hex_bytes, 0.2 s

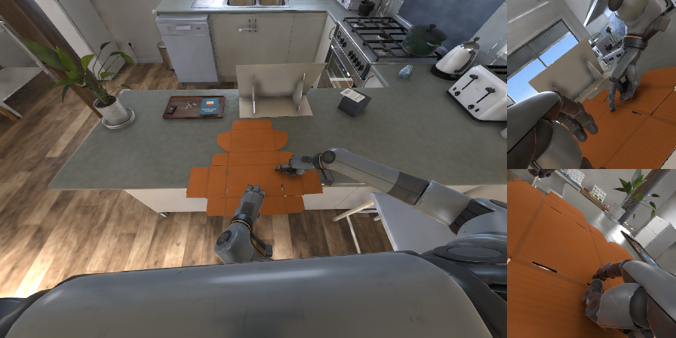R 169 656 397, -19 98 7, -90 -21 37, 0, tips 36 77 94, 30 116 118, 6 40 65, -13 37 59. L 14 578 227, 12 91 40, -25 42 -87, 43, tips 17 -19 123, 26 -78 125, 6 -80 124, -16 -80 121. Base. Head -4 57. Camera 650, 0 84 54, 100 0 0

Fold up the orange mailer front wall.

800800800800800800FFF8008008008007F18058008008008008008009758F28C78877F17D27B28008008007FE80C7FF800800800800800800801800802800800
